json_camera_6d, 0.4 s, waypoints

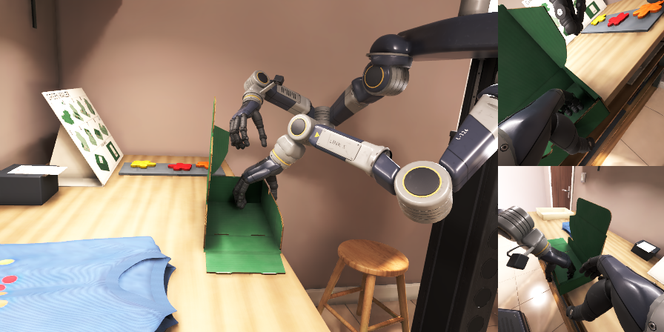R 17 -68 1022, 25 96 -14, -64 6 -76, 70, tips 15 4 125, 21 90 125, 4 90 125, -12 90 121, -27 91 109. L 21 97 936, -2 94 33, 99 7 -14, 60, tips 15 -9 125, 21 -82 126, 4 -85 127, -12 -84 122, -28 -87 110. Base. Camera 331, 7 -97 -23
{"right": {"position": [0.017, -0.068, 1.022], "rotation": [0.723, -0.284, -0.630, -0.642, 0.060, -0.764], "gripper": 0.070, "thumb": [0.015, 0.004, 0.125], "index": [0.021, 0.090, 0.125], "middle": [0.004, 0.090, 0.125], "ring": [-0.012, 0.090, 0.121], "little": [-0.027, 0.091, 0.109]}, "left": {"position": [0.021, 0.097, 0.936], "rotation": [0.160, -0.323, 0.933, 0.987, 0.074, -0.143], "gripper": 0.060, "thumb": [0.015, -0.009, 0.125], "index": [0.021, -0.082, 0.126], "middle": [0.004, -0.085, 0.127], "ring": [-0.012, -0.084, 0.122], "little": [-0.028, -0.087, 0.110]}, "base": [0.000, 0.000, 0.000]}

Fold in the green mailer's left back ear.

{"right": {"position": [0.018, -0.063, 1.013], "rotation": [0.750, -0.239, -0.617, -0.620, 0.072, -0.781], "gripper": 0.073, "thumb": [0.015, 0.003, 0.124], "index": [0.021, 0.091, 0.125], "middle": [0.004, 0.091, 0.125], "ring": [-0.012, 0.091, 0.121], "little": [-0.028, 0.093, 0.108]}, "left": {"position": [0.036, 0.063, 0.857], "rotation": [0.153, -0.431, 0.889, 0.987, 0.113, -0.115], "gripper": 0.046, "thumb": [0.015, -0.020, 0.124], "index": [0.021, -0.075, 0.125], "middle": [0.004, -0.078, 0.125], "ring": [-0.013, -0.081, 0.122], "little": [-0.028, -0.083, 0.110]}, "base": [0.000, 0.000, 0.000]}
